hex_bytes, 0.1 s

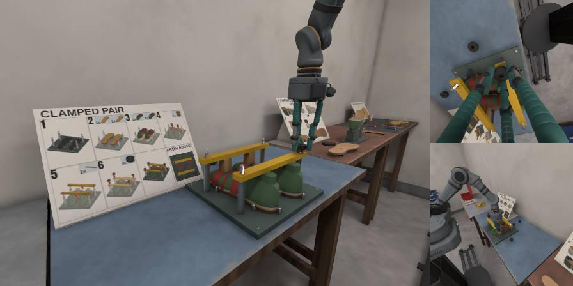R 264 164 594, 0 100 0, 88 0 -48, 35. Base. Camera 311, 0 26 97, 100 0 0

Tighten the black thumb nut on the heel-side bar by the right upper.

800800800800803A8EC67800800800
